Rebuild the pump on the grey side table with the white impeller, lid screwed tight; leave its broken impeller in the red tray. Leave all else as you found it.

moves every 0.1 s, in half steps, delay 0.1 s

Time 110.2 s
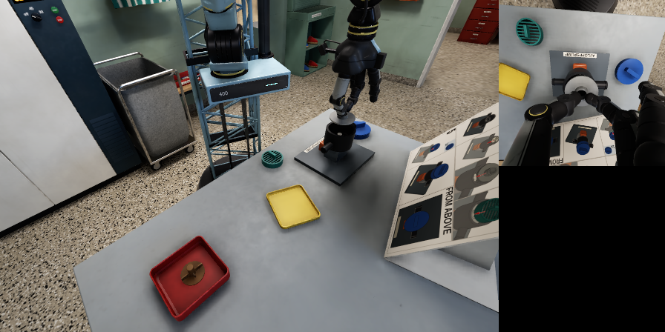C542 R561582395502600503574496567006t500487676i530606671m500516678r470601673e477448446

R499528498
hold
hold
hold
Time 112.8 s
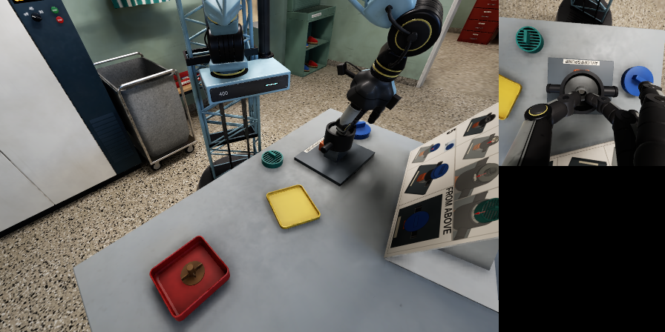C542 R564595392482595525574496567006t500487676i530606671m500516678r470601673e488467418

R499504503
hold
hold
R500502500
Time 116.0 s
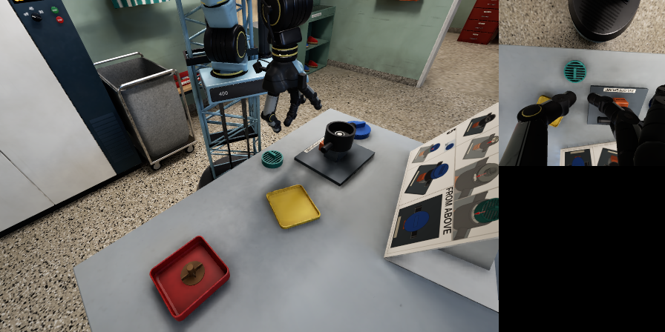C542 R515594394501600500574499567020t500478676i530625657m500521678r470624657e465444458

R487566500
R498534501
hold
R500500500
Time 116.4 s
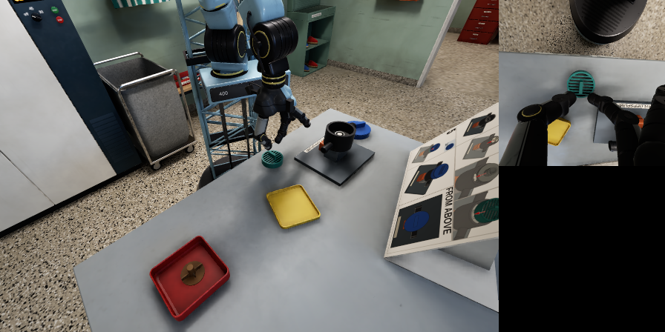C542 R512605394500600500574499567020t500478676i530625657m500521678r470624657e464447450

hold
hold
hold
R498516501500502500500
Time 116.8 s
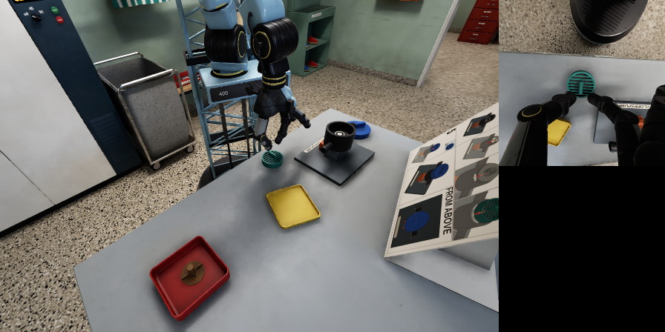C542 R512605394500600500574500567020t500478676i530625657m500521678r470624657e464446450

R499532503
R501542502
R500538500
R501532502
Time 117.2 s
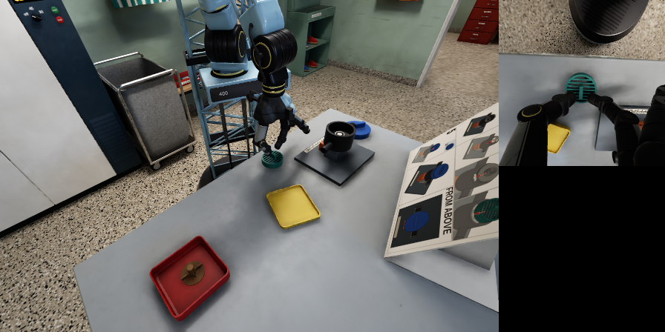C542 R512612394500600500575500567020t500478676i530625657m500521678r470624657e465449444

R500524500
R500514500
hold
Rt500501500m500498500
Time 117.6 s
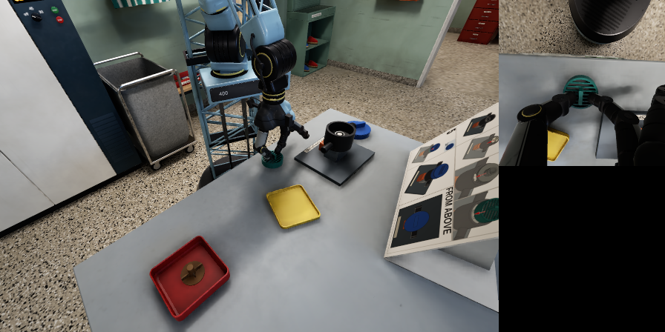C542 R512616394500600500575500567019t500478676i530625657m500521678r470624657e466451441

Rt500504500m500495500
hold
Rt500504500m500495500
Rt500504500m500495500
Rt500504500m500495500
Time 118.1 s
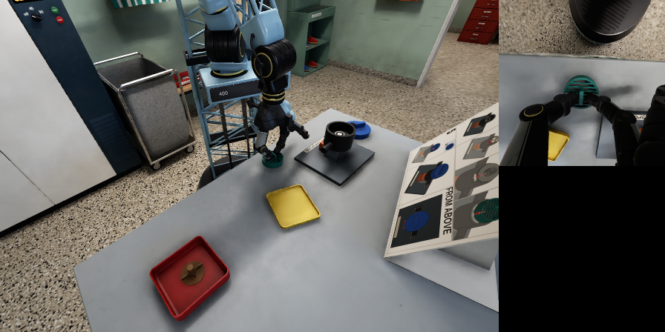C542 R512616394500600500575500567010t500481676i530625657m500515678r470624657e466451441

Rt500504500m500495500
Rt500504500m500500499
Rt500502499i500499501m500495498r500499501
Rt500505497i500496504m500489495r500495505
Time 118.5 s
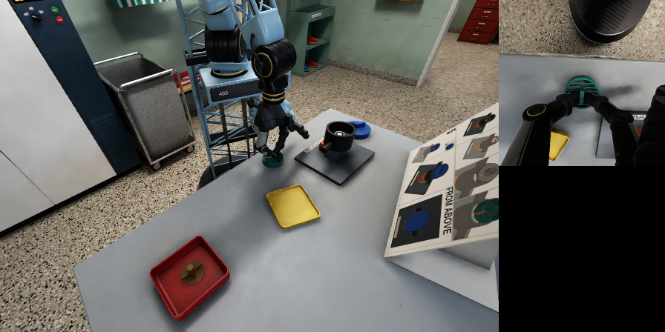C542 R512616394500600500575500567005t500485676i530625657m500514678r470624657e466451441

Rt500507497i500491507m500483493r500493506
Ri500491507m500485494r500493506
Rt500508497i500492506r500492506
Ri500492506r500492506
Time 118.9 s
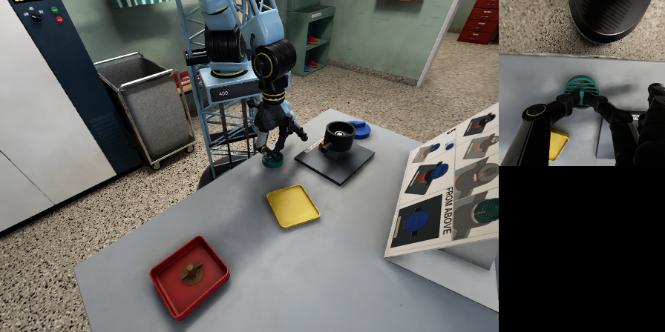C542 R512616394500600500575500567003t500485675i530615665m500511678r470617664e466451441

Ri500492505r500492506
R500496500i500492505r500492505
R500474500i500492505r500492505
R504444501i500492505
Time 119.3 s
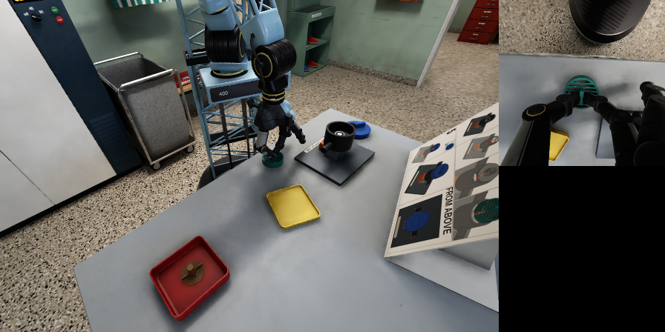C542 R512614394500600500575500567003t500485675i530605671m500511678r470606671e466450443

R519410500i500493504r500494503
R540392498501500497500
R570398500505500496500r500496502
R597414499507500495500i500498501r500495502
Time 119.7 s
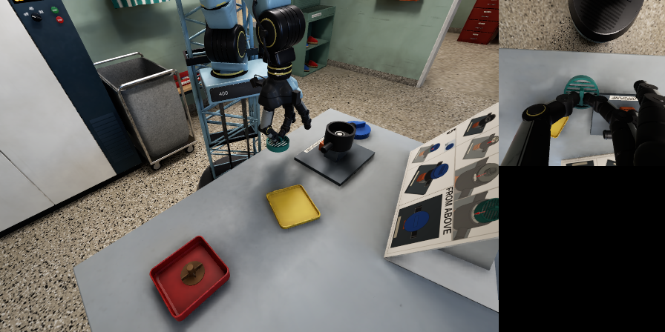C542 R519594394501600500575499566003t500485675i530599675m500511678r470600674e467444458

R618438498506500494500
R629454498506500494500
R629464498508498493500i500499500r500498501
R625468498507498491500
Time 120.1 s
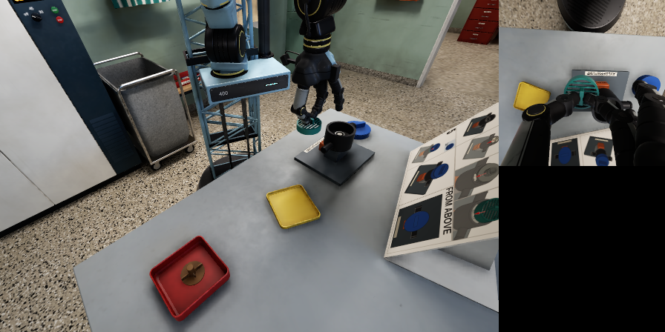C542 R544583394505600505574493567003t500485675i530597676m500511678r470596676e472445453

R602478500506500492500
R575492501i500498501
R542516500501500497500
R521534499501500497500
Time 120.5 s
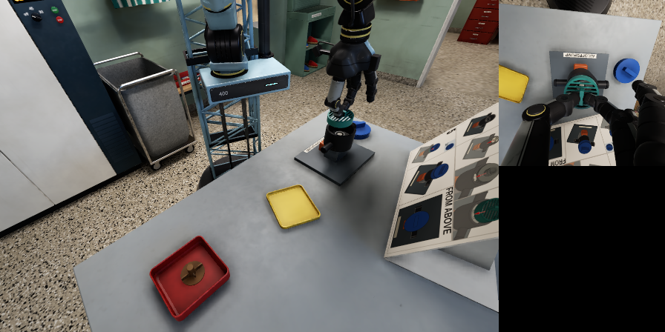C542 R561582395508599508574489566003t500485675i530596676m500511678r470595676e476449445

R504526501
R500510500
hold
hold
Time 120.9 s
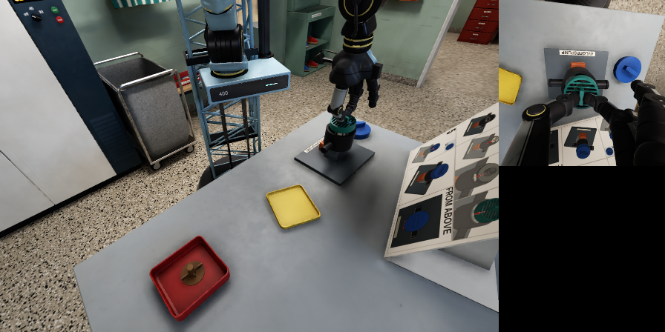C542 R562585395509599508574488566003t500485675i530595677m500511678r470595676e477450442

hold
R500500500
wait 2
R497504499504500494500
R496506499509500490500
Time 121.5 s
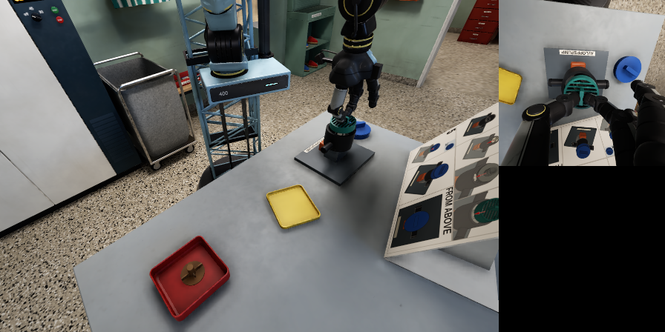C542 R562585395509599508574488566003t500485675i530595677m500511678r470595676e476450442

R495508498507500491500
R497506499
R497504499501498497500
R494502494
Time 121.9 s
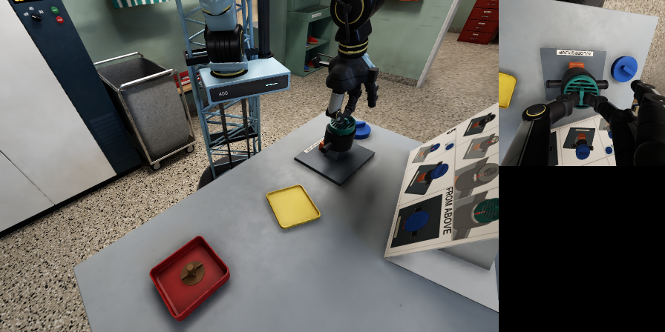C542 R561586394514598512573482566003t500485675i530595677m500511678r470595676e474451440

hold
R497500497
R500502500499500503500
R500504500496502506500
